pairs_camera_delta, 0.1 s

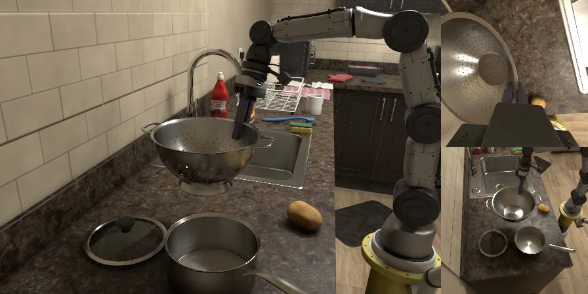R 44 -29 844, -24 96 14, 63 5 77, 8. Camera 491, 3 -93 -37

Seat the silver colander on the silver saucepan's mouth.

position x=+6 y=+7 z=-50 rotation rx=-0.3 ry=-0.2 rz=+0.6 grip=-8
